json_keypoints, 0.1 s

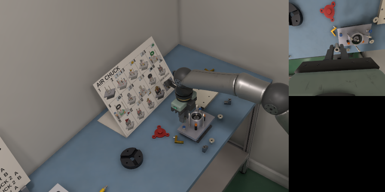R 603 231 165, 0 1 -100, 30 -96 -1, 21. Base. Camera -197 790 1256, 64 -31 -70, -51 -85 -9
{"arm": {"points": [602.5, 230.4, 285.0, 596.5, 250.9, 165.2, 608.7, 211.8, 164.9]}, "base": [0.0, 0.0, 0.000]}

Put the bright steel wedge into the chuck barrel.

{"arm": {"points": [616.2, 186.8, 301.0, 612.4, 201.0, 181.0, 620.5, 172.4, 181.0]}, "base": [-0.1, 0.2, 0.000]}
